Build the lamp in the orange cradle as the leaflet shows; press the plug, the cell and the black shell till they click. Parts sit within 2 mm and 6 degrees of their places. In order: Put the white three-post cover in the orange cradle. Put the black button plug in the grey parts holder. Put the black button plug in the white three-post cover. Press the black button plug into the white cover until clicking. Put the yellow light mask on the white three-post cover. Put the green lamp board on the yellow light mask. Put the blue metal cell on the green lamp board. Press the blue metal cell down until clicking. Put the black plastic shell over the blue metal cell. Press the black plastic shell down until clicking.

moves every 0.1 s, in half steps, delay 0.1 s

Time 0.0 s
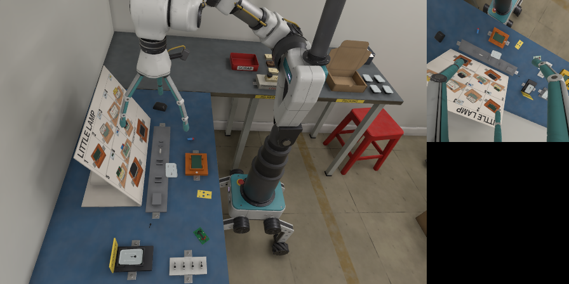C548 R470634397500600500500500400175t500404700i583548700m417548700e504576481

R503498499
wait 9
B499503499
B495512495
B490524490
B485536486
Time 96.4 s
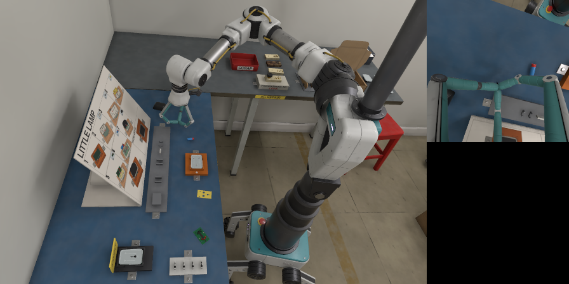C548 R483712463500600500481500402002t500494666i507503668m493504667e553616518

R501506498
R501516498
R502528497
R502534497e495514497
R503532499e497512498
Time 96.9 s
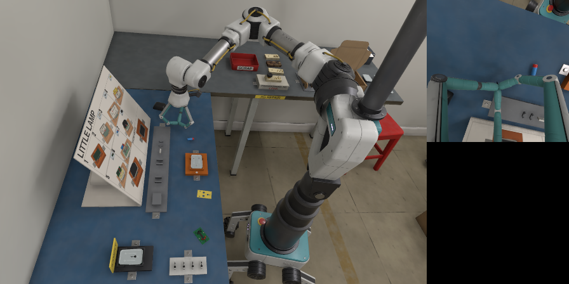C548 R483715463501600500481500402001t500494666i507503668m493504667e552618517

R501522498
R501512498
hold
hold
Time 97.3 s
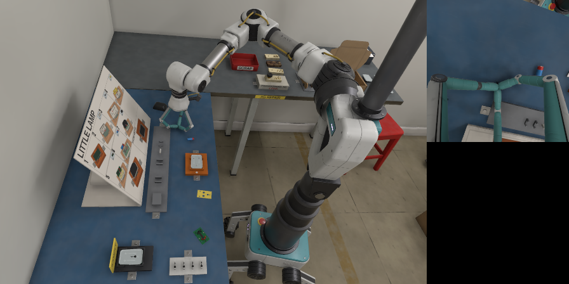C548 R483719463500600500481500402001t500494666i507503668m493504667e552619517

hold
hold
Ri498500499m501500499
Rt500496501i501502500m498501500
Rt500492501i505503500m495503500
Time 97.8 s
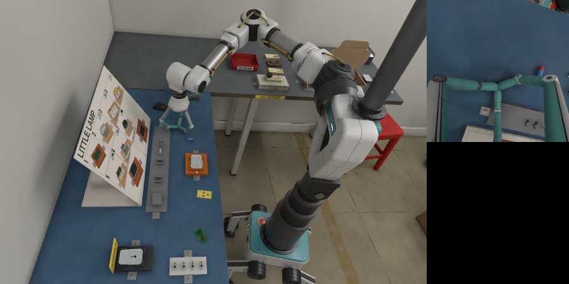C548 R483719463500600500481500402002t500494666i507503667m493504667e552619517

Rt500491501i506504500m495504500
Rm496503500
Rt500498500
hold
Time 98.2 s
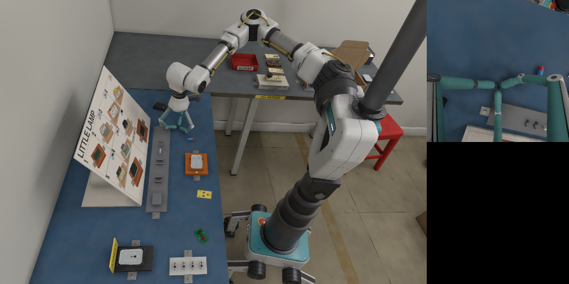C548 R483719463500600500481500402017t500485668i513508667m487508667e552619517

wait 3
R503498499502506501500
R504498500502518501500
R503498502500528500500
R505498503500534500500
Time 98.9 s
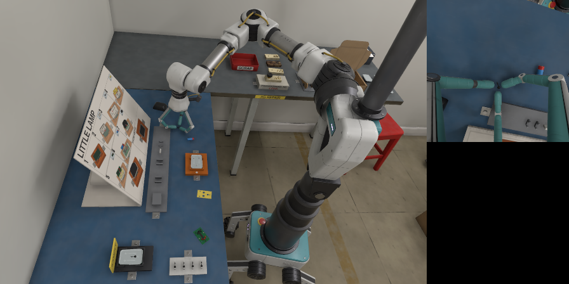C548 R483719463500600501475501403017t500485668i513508667m487508667e552619517

R503498502500530500500
hold
hold
hold
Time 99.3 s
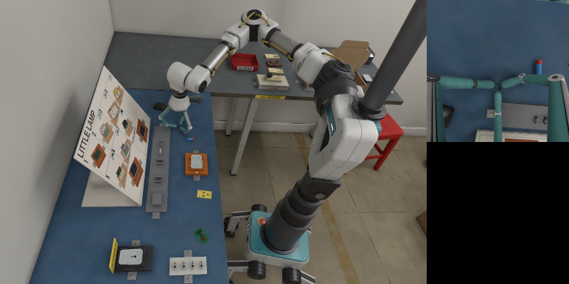C548 R484719464500600500461500408017t500485667i513508667m487508667e553620518

hold
R501500498500504500500
R500500500500508500500
hold
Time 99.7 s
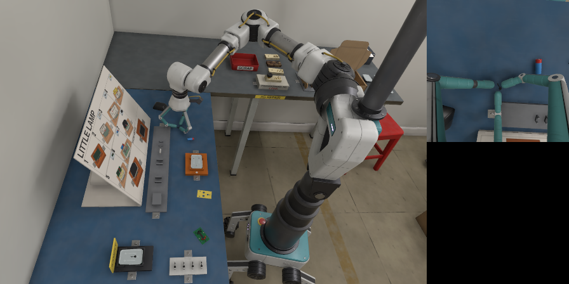C548 R484720464500600500459500409017t500485667i513508667m487508667e553620518

hold
hold
hold
Rt500504501i496497500m504497500
hold
